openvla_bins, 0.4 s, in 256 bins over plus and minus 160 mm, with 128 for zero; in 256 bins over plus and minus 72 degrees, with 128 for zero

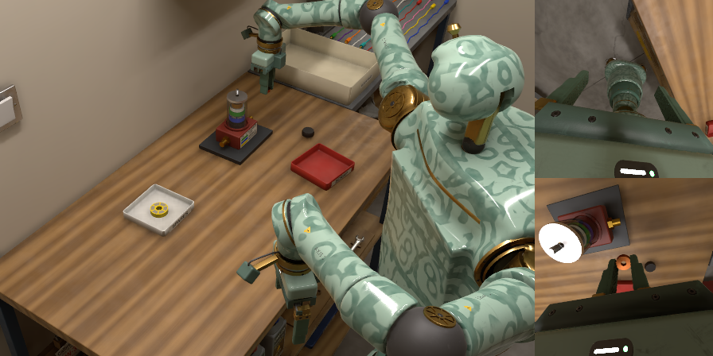R -1 -254 1783, -5 77 64, 49 -53 69, 21. L 39 226 1102, -4 76 65, -22 -64 74, 110. Base. Camera 1118, 4 -76 -64

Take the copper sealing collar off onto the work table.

178 144 177 127 153 149 29 128 128 128 128 128 128 255 128 128 128
